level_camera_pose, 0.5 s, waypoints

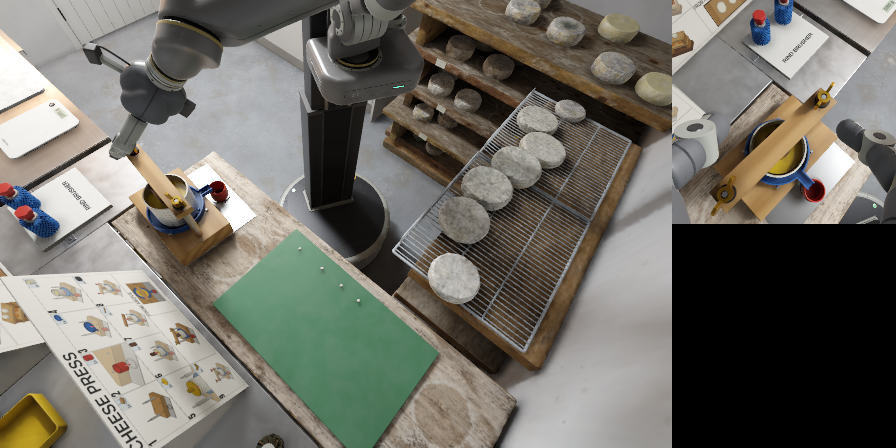R -381 495 476, -68 73 4, 5 0 100, 89, tips 0 -57 176, 30 124 157, 0 55 178, -30 122 159. Base. Camera 856, 4 88 48, 100 -5 0
R405624369432573504505500600089t500500500i500500500m500500500r500500500 B500500500

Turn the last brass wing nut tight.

done
